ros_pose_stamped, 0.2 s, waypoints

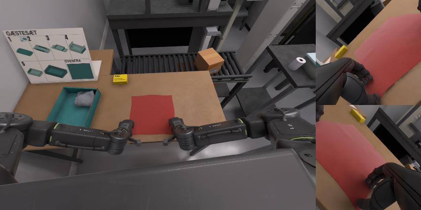R 342 -111 814, 4 0 -100, 100 7 4, 32, tips 13 17 104, 18 64 105, 4 59 105, -11 58 102, -24 60 92. L 358 101 815, 4 -1 -100, -99 14 -5, 29, tips 13 -16 104, 18 -59 105, 3 -57 105, -10 -56 102, -23 -57 92. Base. Head -7 60. Camera 119 -8 1471, 49 -6 -87, -12 -99 0
right_pose: {position: {x: 0.3424, y: -0.1113, z: 0.8142}, orientation: {x: 0.682, y: 0.731, z: 0.013, w: 0.015}}
right_gripper: {position: 0.0322}
right_thumb: {thumb_x: 0.0132, thumb_y: 0.0167, thumb_z: 0.1044}
right_index: {index_x: 0.0179, index_y: 0.0641, index_z: 0.1048}
right_middle: {middle_x: 0.0036, middle_y: 0.0589, middle_z: 0.1049}
right_ring: {ring_x: -0.0106, ring_y: 0.0583, ring_z: 0.1023}
right_little: {little_x: -0.0238, little_y: 0.0603, little_z: 0.0921}
left_pose: {position: {x: 0.3576, y: 0.1015, z: 0.8149}, orientation: {x: -0.655, y: 0.755, z: -0.018, w: 0.014}}
left_gripper: {position: 0.0290}
left_thumb: {thumb_x: 0.0133, thumb_y: -0.0164, thumb_z: 0.1041}
left_index: {index_x: 0.0177, index_y: -0.0588, index_z: 0.1054}
left_middle: {middle_x: 0.0030, middle_y: -0.0573, middle_z: 0.1049}
left_ring: {ring_x: -0.0103, ring_y: -0.0565, ring_z: 0.1023}
left_little: {little_x: -0.0231, little_y: -0.0571, little_z: 0.0921}
base: {forward: 0.0000, left: 0.0000, turn_left: 0.000}
head: {pan: -0.119, tilt: 1.050}

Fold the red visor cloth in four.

right_pose: {position: {x: 0.3438, y: -0.1114, z: 0.8198}, orientation: {x: 0.684, y: 0.729, z: 0.012, w: 0.013}}
right_gripper: {position: 0.0498}
right_thumb: {thumb_x: 0.0130, thumb_y: 0.0063, thumb_z: 0.1032}
right_index: {index_x: 0.0179, index_y: 0.0662, index_z: 0.1050}
right_middle: {middle_x: 0.0036, middle_y: 0.0654, middle_z: 0.1050}
right_ring: {ring_x: -0.0106, ring_y: 0.0660, ring_z: 0.1023}
right_little: {little_x: -0.0227, little_y: 0.0674, little_z: 0.0921}
left_pose: {position: {x: 0.3589, y: 0.1013, z: 0.8205}, orientation: {x: -0.655, y: 0.755, z: -0.016, w: 0.012}}
left_gripper: {position: 0.0441}
left_thumb: {thumb_x: 0.0128, thumb_y: -0.0104, thumb_z: 0.1036}
left_index: {index_x: 0.0179, index_y: -0.0659, index_z: 0.1053}
left_middle: {middle_x: 0.0030, middle_y: -0.0655, middle_z: 0.1049}
left_ring: {ring_x: -0.0103, ring_y: -0.0658, ring_z: 0.1022}
left_little: {little_x: -0.0230, little_y: -0.0671, little_z: 0.0920}
base: {forward: 0.0000, left: -0.0002, turn_left: 0.000}
